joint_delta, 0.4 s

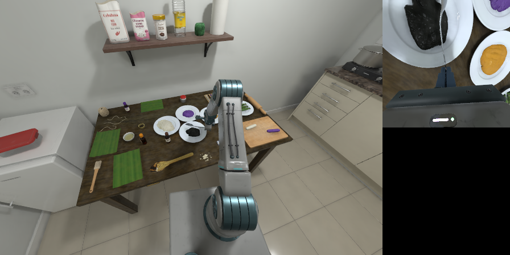R joints 8 56 2 96 -16 12 114, 655 -75 60, 28 -6 -96, 92 -27 29, 1. Torso joints 590. Base. Camera 1 140 838, 65 -8 -75, -13 -99 0

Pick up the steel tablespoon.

R520509543449552675569499 B500500500
